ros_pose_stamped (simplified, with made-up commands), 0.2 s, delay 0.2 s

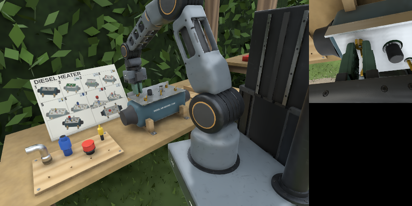R 238 -388 160, -3 6 -100, -92 -38 0, 10. Base. Camera 308 394 429, -17 -90 -40, -97 22 -8
pose: {position: {x: 0.2384, y: -0.3882, z: 0.1603}, orientation: {x: -0.831, y: 0.555, z: 0.028, w: 0.018}}
gripper: {position: 0.0102}
base: {forward: 0.0000, left: 0.0000, turn_left: 0.000}

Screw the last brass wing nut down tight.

pose: {position: {x: 0.2320, y: -0.3972, z: 0.1744}, orientation: {x: -0.810, y: 0.542, z: 0.185, w: 0.124}}
gripper: {position: 0.0002}
